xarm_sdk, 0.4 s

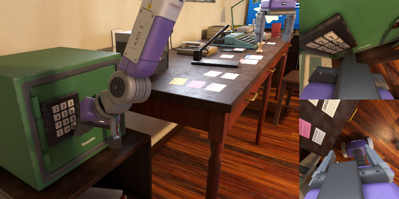R 422 77 951, 0 0 -100, 0 -100 0, 94. L 286 725 751, 50 58 -65, 35 -81 -46, 0. Camera -297 645 1048, 92 -18 -36, -20 -98 -2
right.set_servo_cartesian([422.4, 77.5, 951.3, -180.0, 0.0, 0.0])
right.set_gripper_position(850)
left.set_servo_cartesian([286.4, 725.2, 750.8, -144.2, -37.3, -0.5])
left.set_gripper_position(0)

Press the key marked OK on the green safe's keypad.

right.set_servo_cartesian([422.5, 77.6, 951.1, -180.0, 0.0, 0.0])
left.set_servo_cartesian([282.5, 721.5, 750.8, -144.2, -37.7, -0.5])
left.set_gripper_position(1)
